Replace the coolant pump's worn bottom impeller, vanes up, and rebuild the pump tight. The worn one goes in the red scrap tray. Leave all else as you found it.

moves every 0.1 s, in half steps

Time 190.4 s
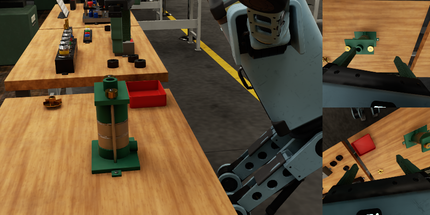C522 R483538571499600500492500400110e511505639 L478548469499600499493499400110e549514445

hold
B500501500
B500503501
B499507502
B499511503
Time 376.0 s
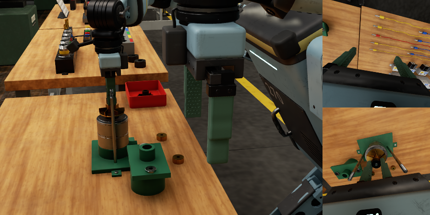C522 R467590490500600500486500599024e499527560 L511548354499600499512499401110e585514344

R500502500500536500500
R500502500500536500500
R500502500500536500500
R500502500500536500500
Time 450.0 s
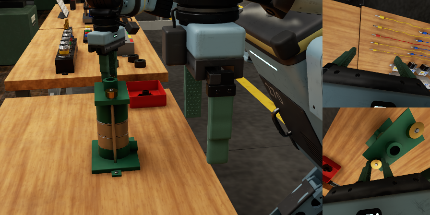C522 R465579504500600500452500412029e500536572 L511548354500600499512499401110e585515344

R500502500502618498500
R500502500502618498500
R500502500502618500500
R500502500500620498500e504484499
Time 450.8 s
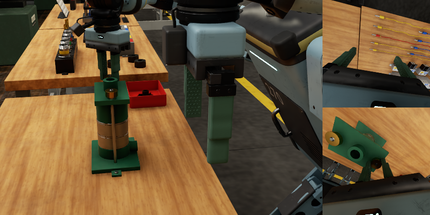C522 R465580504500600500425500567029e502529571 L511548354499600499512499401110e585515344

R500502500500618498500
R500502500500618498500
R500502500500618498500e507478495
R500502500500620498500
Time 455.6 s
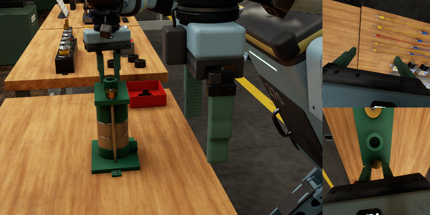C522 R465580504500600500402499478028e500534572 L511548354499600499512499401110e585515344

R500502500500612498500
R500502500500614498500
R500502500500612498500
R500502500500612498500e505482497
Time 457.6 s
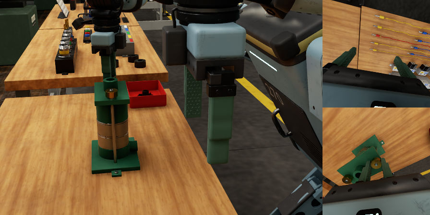C522 R465580504500600500523500597028e503525571 L511548354499600499512499401110e585515344

R500502500500536500500
R500502500500538500500
R500502500500538498500
R500502500500536498500
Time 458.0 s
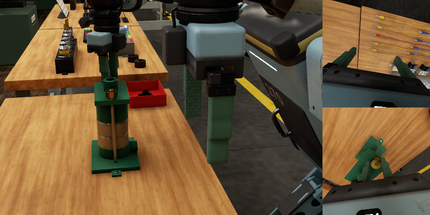C522 R465580504500600500549500587028e504524570 L511548354499600499512499401110e585515344

R500502500500536500500
R500502500500528500500
R500502500500518500500
R500502500500514500500
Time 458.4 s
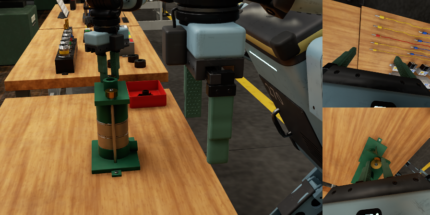C522 R465580504500600500565500576028e504524570 L511548354499600499512499401110e585515344

R500500500500500500500
hold
hold
hold
hold
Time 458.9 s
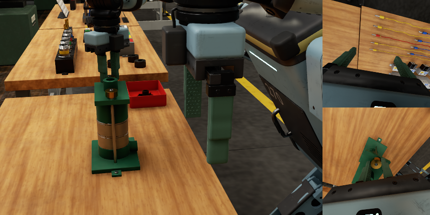C522 R465580504500600500566500575028e504524570 L511548354499600499512499401110e585515344

R500500500500498500511
hold
R500500500500498500500
R500492500
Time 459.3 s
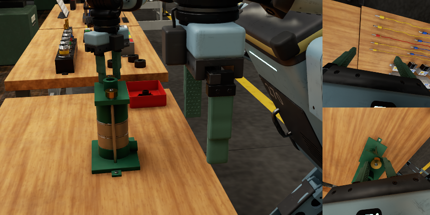C522 R465580504500600500566500575039e504524570 L511548354499600499512499401110e585515344

R500482500
R507468508500496500500
R516456520500492500514
R533450538500488500500
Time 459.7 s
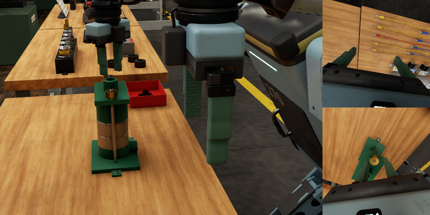C522 R467573506500600500563500577048e506522572 L511548354499600499512499401110e585515344

R551450556500484500522
R563454569500480500500
R568460574500480500500
R562472571500482498500e542518569
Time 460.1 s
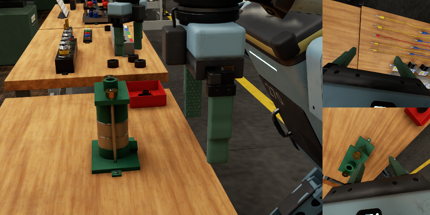C522 R480563520499600499552501585070e515520587 L511548354499600499512499401110e585515344

R554482563502484498500e536524559
R540498544502488498500
R523508526500492500500
R510510512
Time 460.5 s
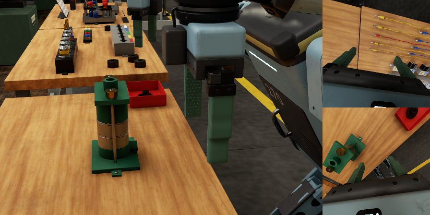C522 R489562530499600500544500590070e522525597 L511548354499600499512499401110e585515344

R503504503
hold
hold
hold
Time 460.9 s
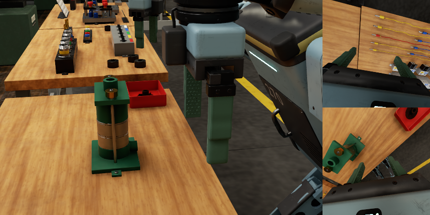C522 R489562530500600500543500590070e522525597 L511548354499600499512499401110e585515344

hold
hold
hold
hold
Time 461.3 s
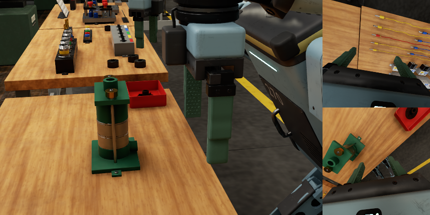C522 R489562530500600500544500590070e522525597 L511548354499600499512499401110e585515344

hold
hold
hold
hold
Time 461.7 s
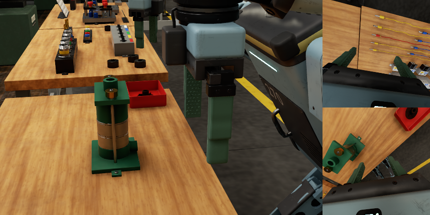C522 R489562530500600500544500590070e522525597 L511548354499600499512499401110e585515344

done
